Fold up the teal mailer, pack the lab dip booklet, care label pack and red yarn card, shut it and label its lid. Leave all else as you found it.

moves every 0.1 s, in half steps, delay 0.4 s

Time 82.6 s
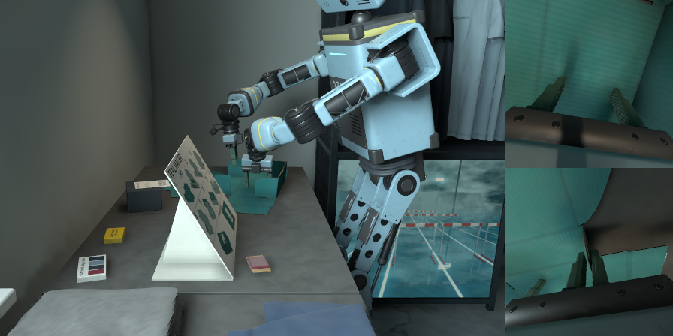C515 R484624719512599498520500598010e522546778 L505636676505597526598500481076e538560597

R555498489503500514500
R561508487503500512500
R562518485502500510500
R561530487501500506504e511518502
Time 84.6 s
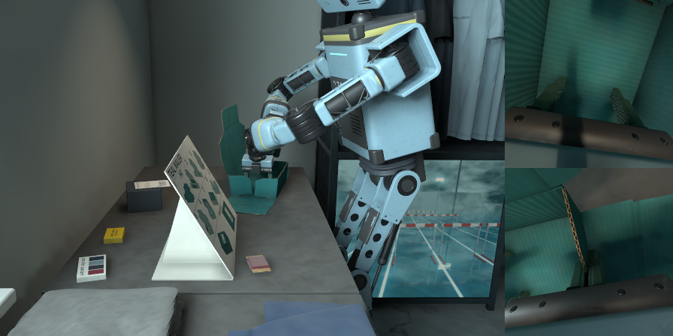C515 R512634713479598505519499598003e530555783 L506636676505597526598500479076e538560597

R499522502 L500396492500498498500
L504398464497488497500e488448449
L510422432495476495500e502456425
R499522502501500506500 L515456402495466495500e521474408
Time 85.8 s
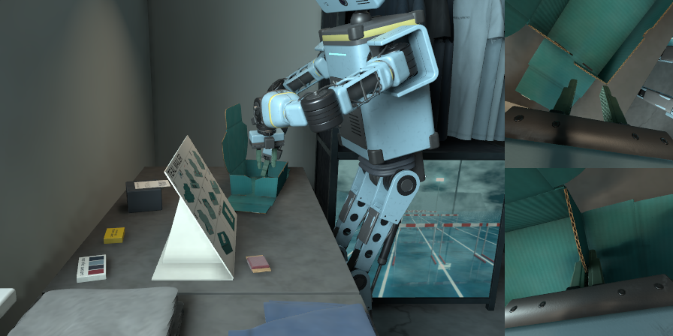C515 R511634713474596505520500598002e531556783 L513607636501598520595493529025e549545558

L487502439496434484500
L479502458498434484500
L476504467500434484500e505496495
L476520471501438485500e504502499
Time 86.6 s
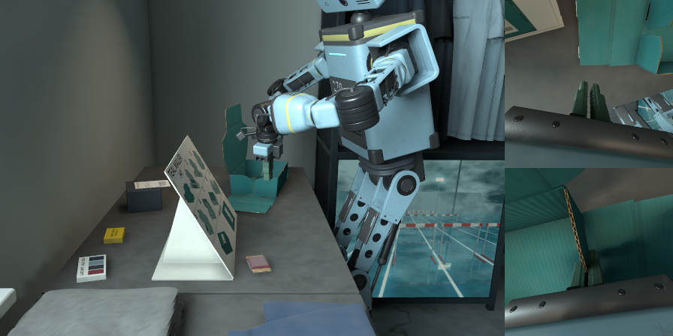C515 R511634713474596505520500598002e531556782 L511608604504598518533482593007e564542543

hold
hold
hold
R500522502498500507500 L491542496
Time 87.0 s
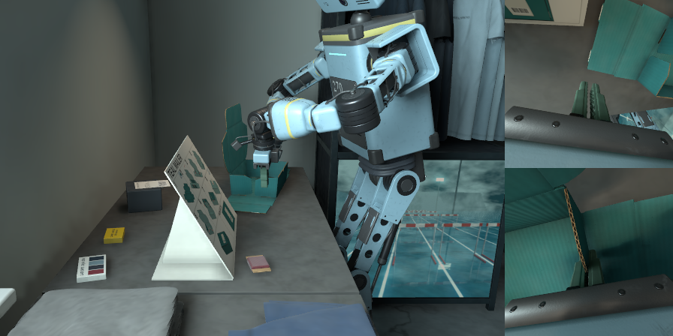C515 R511634713474596505520500598002e531556782 L509611602504598518519481596007e565543544

R500522502493500506500 L481584490
R500522502489500507500 L481598488502502500500
R500522502491500506500 L483584490
R500522502495500505500 L492568494
L498552500
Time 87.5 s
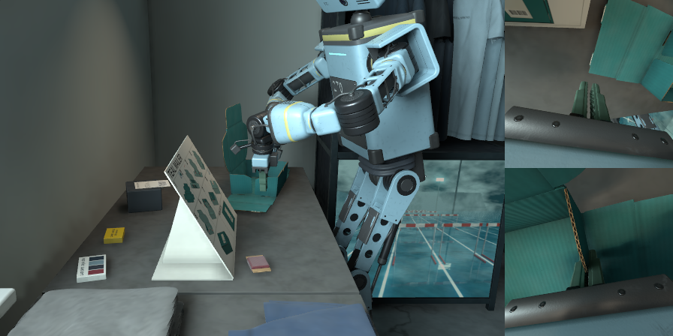C515 R511634713473596503520502598002e532556784 L507620601504598518519481596007e564547546

L500528510
L503506520
L503486522502500500500
L505472519506500499500e497486495
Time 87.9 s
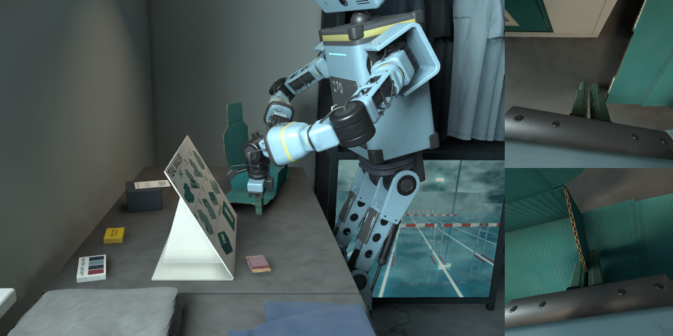C515 R511634713472596499519507598002e533555786 L506635600504598519520480596007e563553550

L503456520508500500500
L502444526511500502500
R500522500503500503500 L494440543511500503500
R500522500507500502500 L481436556511498503508
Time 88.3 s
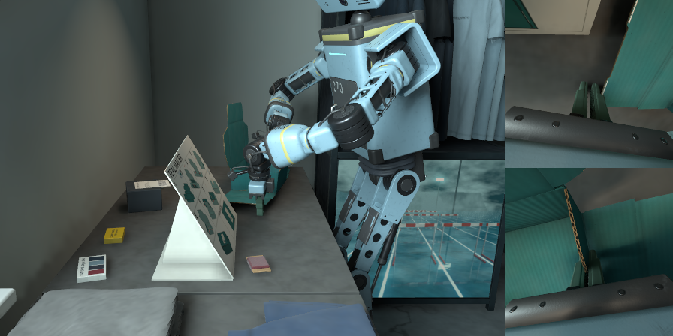C515 R511634713472596499519507598002e534555786 L506633604504598521520479596006e562553550

R500522498507500502500 L471438569512498505500
R499522496507500502500 L466442572514498507540
R500522498 L465450576516498506536
L464460579518496506534e468502528
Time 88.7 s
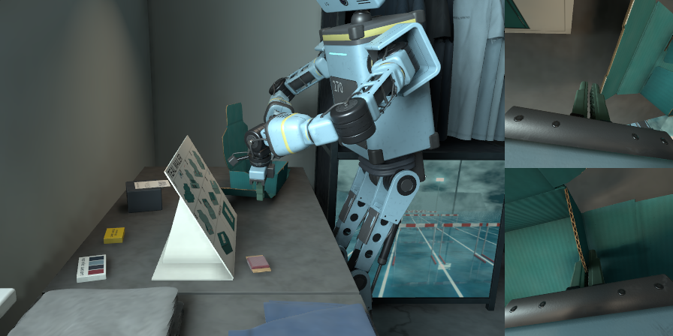C515 R511634713473596503520503598002e533556784 L505620611502596528520472594008e562549549

Re499506496 L470476581522494505500e476510528
L479490581526494506500e486522526
L493504574528494506500
L505516565528494504500
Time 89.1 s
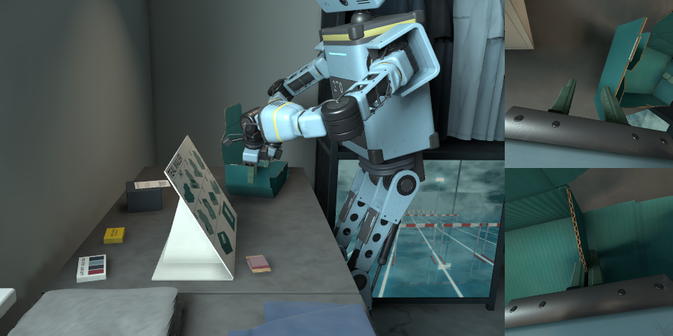C515 R511634713473596506521500598003e532556782 L498609627496592539519463591057e555549554

L509524555525494502500
L509528547523496503500
L508530541517496502500
L506526534511496502500
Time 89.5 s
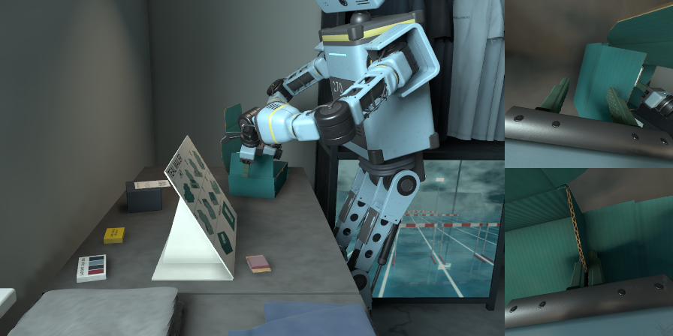C515 R511634713474596507521499598002e531556782 L496609643491583556517446582062e555555559

L503516522
hold
hold
hold
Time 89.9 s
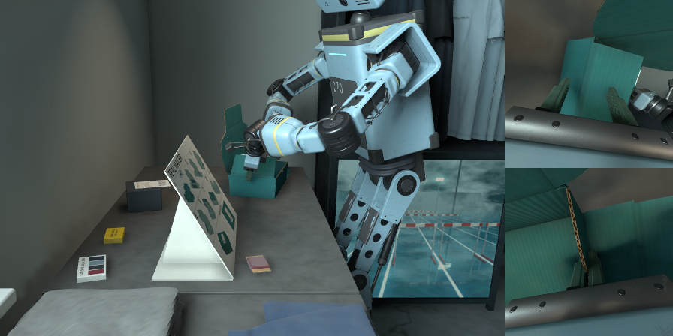C515 R511634713473596507521499598002e531556782 L497615652488574566516436575062e557562562

hold
L497510511480500509500
L493518520461500518500
L492520518454498521500
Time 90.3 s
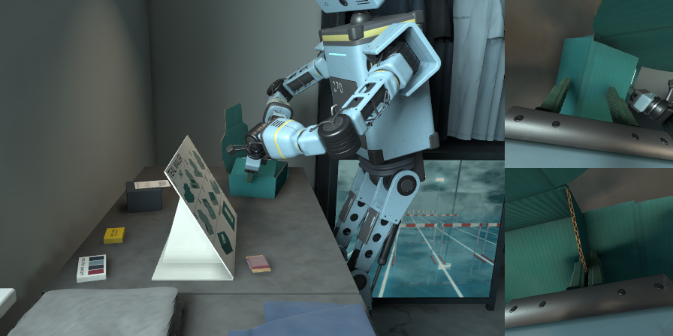C515 R511634713473596506521499598002e531556782 L498615653487574566516435575062e558563562

L494522510452496524494
L495524503453496526500
L492526500454496523488
L491528498458496521500
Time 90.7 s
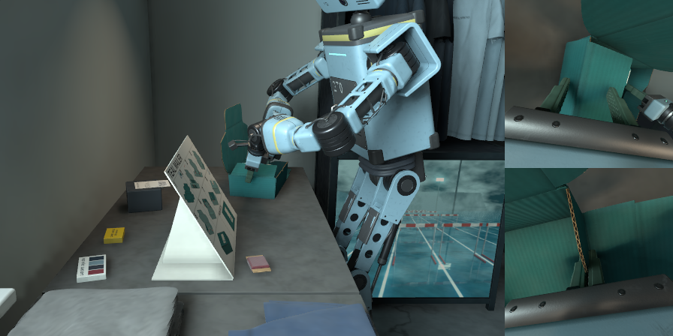C515 R511634713473596507521499598002e531556782 L497618656479585549521455587062e552561567

L491532496463498519481
L492540494479498513500
L493548496493500506495e505512513
L494546493500500500500e507510504
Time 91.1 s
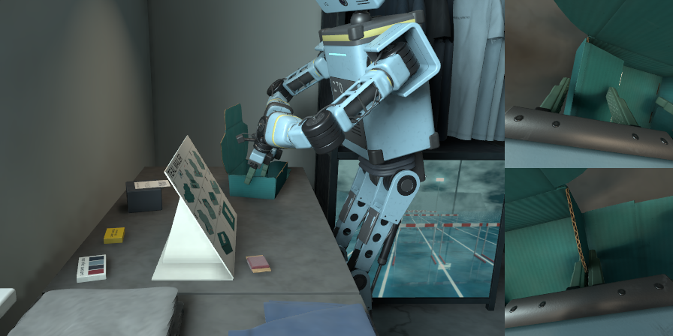C515 R511634713473596507520499598002e531556782 L496623656463591519523489597051e547563576

L495540495e507510502
L497526495
hold
hold
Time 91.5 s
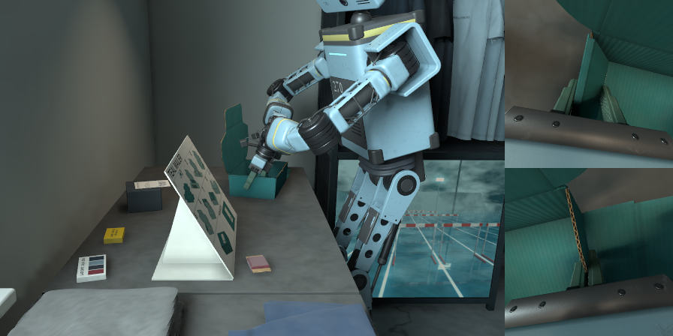C515 R511634713473596507521499598002e531556782 L495631655457590510523500597039e547565580

L496500491500500500493
L495498487
L495496489500500500493
L494496491
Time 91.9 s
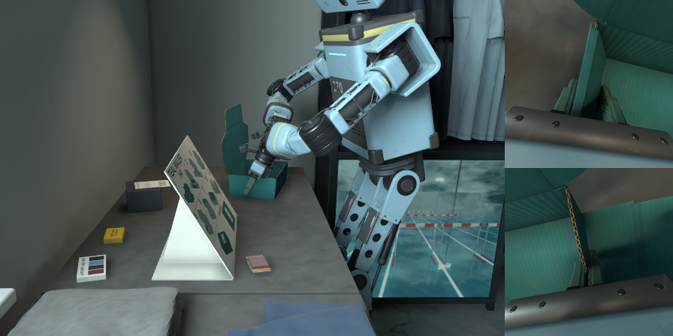C515 R511634713473596507520499598002e531556782 L495634655458590510523500597039e547566581

L493496489498500500493
L493496489
L494496491498500500493
L494496491
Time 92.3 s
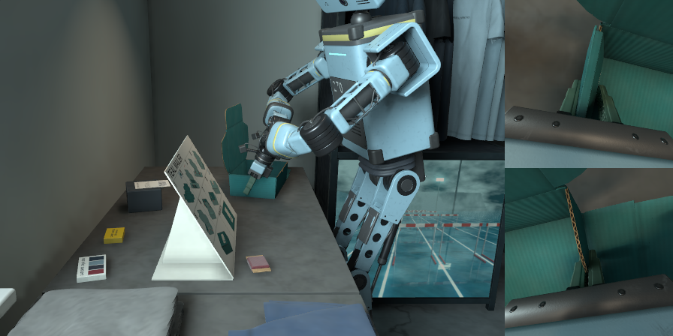C515 R511634713473596506520500598002e531556782 L494633654458590511524499597027e548565579

L497498495499500502493
hold
L498500499498500500495
hold
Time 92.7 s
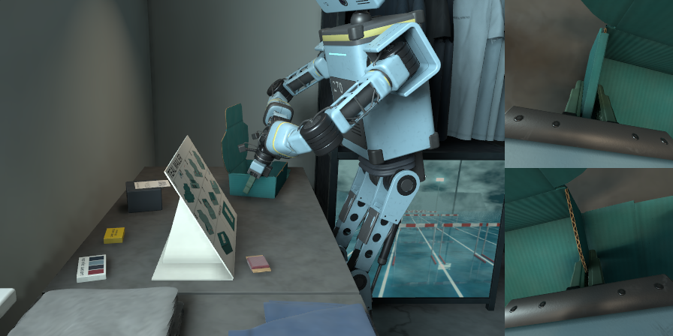C515 R511634713472596506520500598002e531556782 L494632652458590511523499597016e548565578

L499500502500500502496
hold
hold
hold
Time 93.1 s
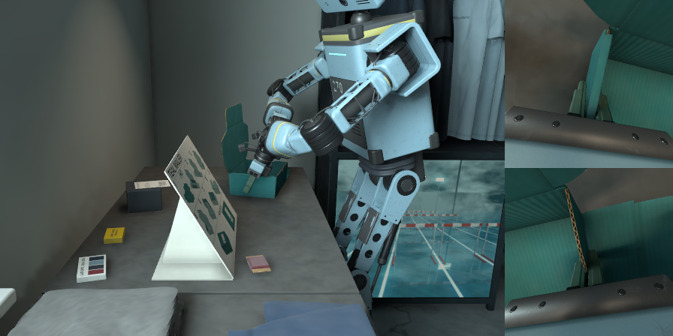C515 R511634713472596506520500598002e531556782 L494632651458590510523500597011e548564578

L497506505
L497514505
L499518504
L499520504
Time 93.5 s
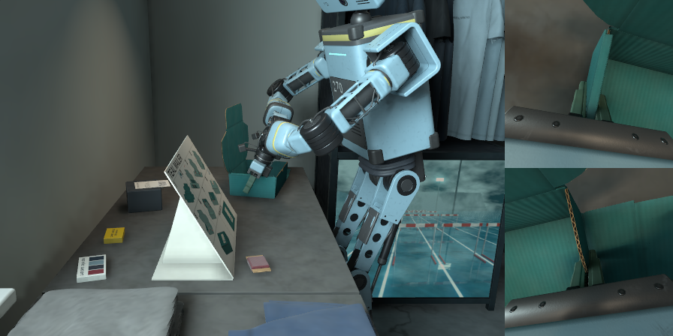C515 R511634713472596506520500598002e531556782 L494632651458590509523501597009e548565578

L499526502
L499530502
L499536502
L500540500
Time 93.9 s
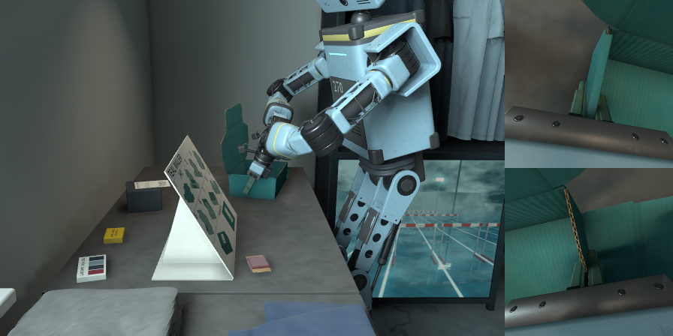C515 R511634713473596507520499598002e531556782 L494633651457590510523500597009e548565578

hold
L500538500
hold
hold
